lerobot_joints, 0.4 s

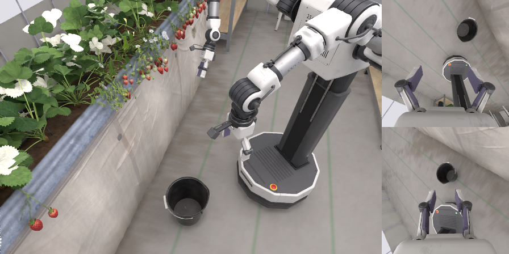R joints 122 58 120 -44 17 0, 463 -380 917, 50 36 -79, -7 -89 -45, 44. L joints 125 0 67 0 -58 0, 680 247 1120, 0 0 -100, 0 -100 0, 96. Torso joints 777. Camera 1018 608 1752, -30 -59 -75, -89 45 0
{"right_j1.pos": 122.3, "right_j2.pos": 58.1, "right_j3.pos": 120.1, "right_j4.pos": -43.6, "right_j5.pos": 16.6, "right_j6.pos": 0.0, "right_grip.pos": 45, "left_j1.pos": 125.3, "left_j2.pos": 0.0, "left_j3.pos": 67.3, "left_j4.pos": -0.1, "left_j5.pos": -57.8, "left_j6.pos": 0.0, "left_grip.pos": 100, "t1.pos": 777.2}

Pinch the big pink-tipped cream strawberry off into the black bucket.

{"right_j1.pos": 113.2, "right_j2.pos": 52.4, "right_j3.pos": 118.8, "right_j4.pos": -32.8, "right_j5.pos": 41.3, "right_j6.pos": -6.9, "right_grip.pos": 39, "left_j1.pos": 125.3, "left_j2.pos": 0.0, "left_j3.pos": 67.3, "left_j4.pos": 0.0, "left_j5.pos": -57.8, "left_j6.pos": 0.0, "left_grip.pos": 100, "t1.pos": 777.2}
